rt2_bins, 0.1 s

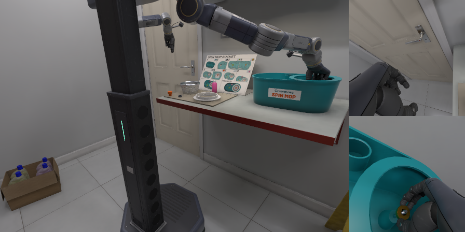R 553 -614 968, 1 2 -100, 89 -45 0, 22, tips 14 25 124, 24 62 125, 6 62 125, -10 43 56, -22 42 51. L 568 294 1183, 1 0 -100, -85 -52 0, 20, tips 15 -23 124, 15 -71 125, 6 -43 74, -10 -40 66, -21 -39 60. Base. Camera -598 -657 1203, 72 60 -35, 62 -78 -6

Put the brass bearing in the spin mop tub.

0 128 129 119 128 128 128 235 128 128 128 128 128 128 128 128 128 128 128 128 128 128 128 128 128 128 128 128 128 202 128 128 128 128 128 128 128 128 128 128 128 128 128 128 128 128 128 128
